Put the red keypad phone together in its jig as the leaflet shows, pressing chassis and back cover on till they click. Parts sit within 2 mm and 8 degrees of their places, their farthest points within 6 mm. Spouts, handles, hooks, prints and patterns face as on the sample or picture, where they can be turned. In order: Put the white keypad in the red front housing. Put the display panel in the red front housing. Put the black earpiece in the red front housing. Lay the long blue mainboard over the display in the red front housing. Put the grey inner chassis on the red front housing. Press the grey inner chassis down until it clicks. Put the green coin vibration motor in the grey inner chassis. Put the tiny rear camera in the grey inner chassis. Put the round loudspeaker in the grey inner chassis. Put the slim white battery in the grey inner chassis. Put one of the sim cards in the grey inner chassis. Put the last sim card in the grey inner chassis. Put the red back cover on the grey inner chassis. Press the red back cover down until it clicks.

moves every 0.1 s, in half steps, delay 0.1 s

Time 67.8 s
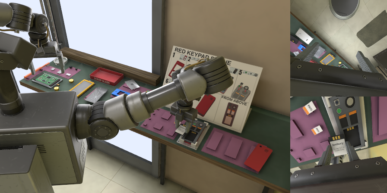C538 R540727474500600500582500443041e550621426 L396658490500600500400500494110e341573451

R531508482498490500500
R514508493
hold
hold
R498500498
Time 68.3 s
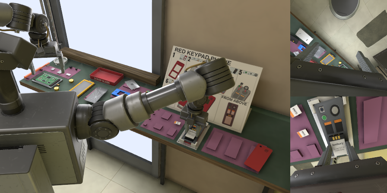C538 R549729470500600500586500449041e549620423 L396658490500600500400500494110e341573451

hold
hold
R500502500
R500506500
R500510500
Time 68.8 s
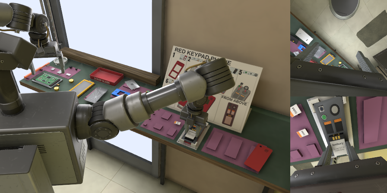C538 R548729470500600500586500449041e550620423 L396658490500600500400500494110e341573451

R498514500502500500500
R498512500
R500508498500500500505
R500502500
hold
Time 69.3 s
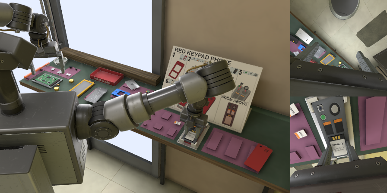C538 R548732470500600500586500449041e550622423 L396658490500600500400500494110e341573451

R500502500
hold
R500496500
R500492500
R500488500
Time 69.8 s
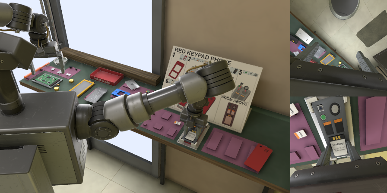C538 R548732470500600500586500449046e550622423 L396658490500600500400500494110e341573451

R500490500500500500468
R498494500
hold
hold
hold
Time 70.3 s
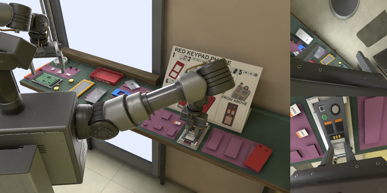C538 R548730470500600500586500449023e550621423 L396658490500600500400500494110e341573451

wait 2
R500500500
R500504500
R500506500
R500510500
R500510500
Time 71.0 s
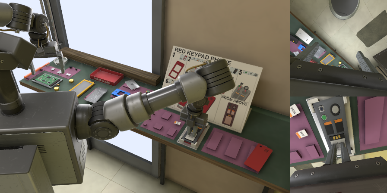C538 R548731470500600500586500449014e550621423 L396658490500600500400500494110e341573451

R500512498
R500514498
R500514498
hold
hold
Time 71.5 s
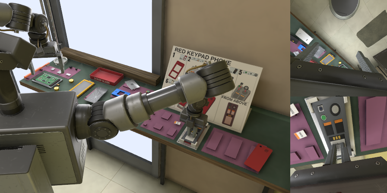C538 R548732470500600500586500449014e551622423 L396658490500600500400500494110e341573451

R500506498
R500498498
R500482500500496500500
R498468504500490500525
R491470514500474500500
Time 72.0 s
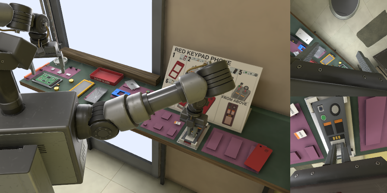C538 R548731470500600500587500450014e550621423 L396658490500600500400500494110e341573451

R483484523500458500500
R482494533500442500500e495496530
R482500537500434500500
R482500539500430500500
R480500539500430500500
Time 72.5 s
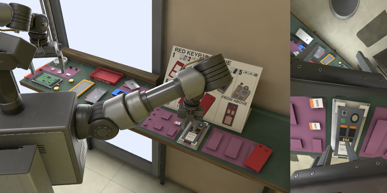C538 R545727476500600500599500487039e548619428 L396658490500600500400500494110e341573451

R480498539500430500500
R480498539500430500500
R480500539502430500500
R480500539502430500500
R480500537500430500500
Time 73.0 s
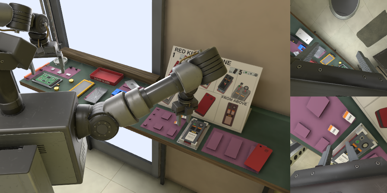C538 R540727486500600500588500547039e546619438 L396658490500600500400500494110e341573451

R480502535500434500500
R483510529500446500500
R487518523500462500500
R495520512500480500500
R498516504502492500500
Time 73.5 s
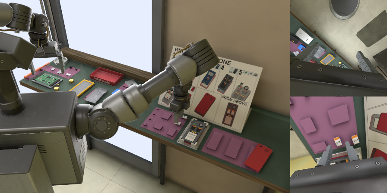C538 R535729494500600500553500585039e542618449 L396658490500600500400500494110e341573451

R500508500
hold
hold
hold
R500500500
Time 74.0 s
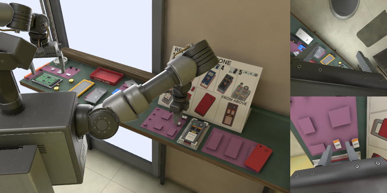C538 R535731495500600500550499586039e542619450 L396658490500600500400500494110e341573451

R500502500
R500504500
R500510498498500500500
R500514498
R498516500
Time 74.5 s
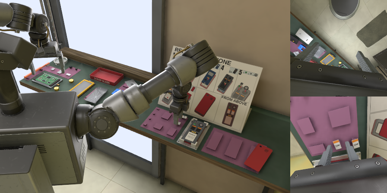C538 R535733495500600500550500586039e542620450 L396658490500600500400500494110e341573451

R498512500
R500506500500500500478
hold
hold
hold
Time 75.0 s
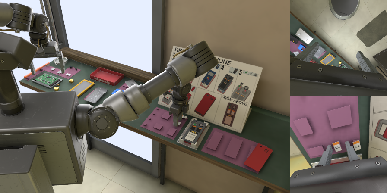C538 R535735495500600499550500586039e543621452 L396658490500600500400500494110e341573451

hold
hold
R500496500
R500488500
R500476498
R500462498500504500500
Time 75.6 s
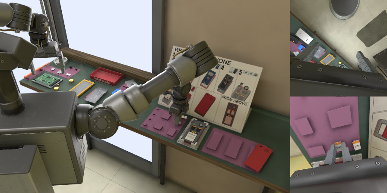C538 R535734495500600499550500586018e542621451 L396658490500600500400500494110e341573451

R504462496500516500500
R512474491500534500500
R519490485500552500500
R525498485500564502500
R527500483500568500500
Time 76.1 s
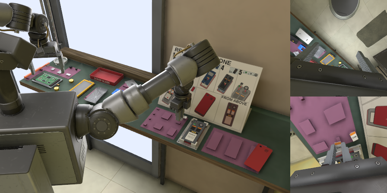C538 R537727493500600500568500573018e543618446 L396658490500600500400500494110e341573451

R525500481500568500500
R525500481500570500500
R525500481500570500500
R525500483500572498500
R525500483498570498500
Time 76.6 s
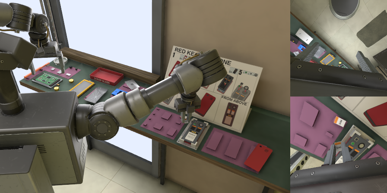C538 R544727489499600500598501521018e548622438 L396658490500600500400500494110e341573451

R527500481498570500500
R527500481500568500500
R521502483500560500500
R517506487500548498500
R510510492500530498500
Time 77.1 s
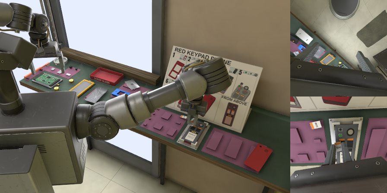C538 R551727484499600500593500462018e550625432 L396658490500600500400500494110e341573451

R506510498500514500500
hold
R500502500
hold
hold
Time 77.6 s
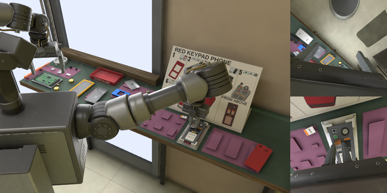C538 R552729484500600500586500450018e551627431 L396658490500600500400500494110e341573451

hold
R500502500
R500506500
R500510500500502498500
R500514500
R500512500
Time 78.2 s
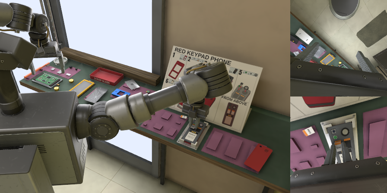C538 R552731483500600500586500449018e551628431 L396658490500600500400500494110e341573451

R500508500500500500505
hold
hold
hold
hold
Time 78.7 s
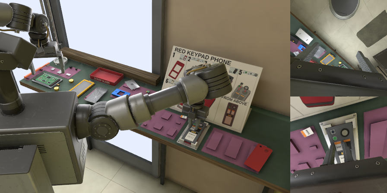C538 R552732483500600500586500449023e552630432 L396658490500600500400500494110e341573451

R500494500
R500488500500498500511
R498478502500496500500
R496474504500488500500e492474502
R493478514500468500500e491476512
R491488522500448500500e489482525
